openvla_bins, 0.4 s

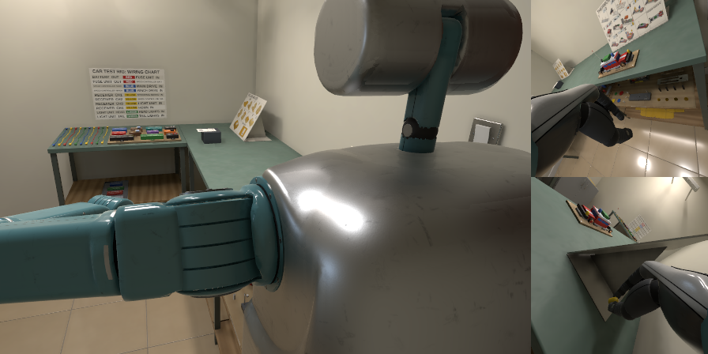R 459 214 984, -8 81 58, -62 -50 61, 1, tips 15 35 124, 16 58 125, 7 45 63. L -228 221 795, -3 93 36, -44 31 -84, 11, tips 15 -29 124, 15 -64 125, 7 -44 74. Base. Camera 600, 4 -94 -35

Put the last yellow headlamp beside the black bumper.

83 135 74 131 91 122 0 128 128 128 128 128 128 128 128 128 128 128 128 128 128 128 27 128 128 128 128 128 128 128 128 128 128 128 128
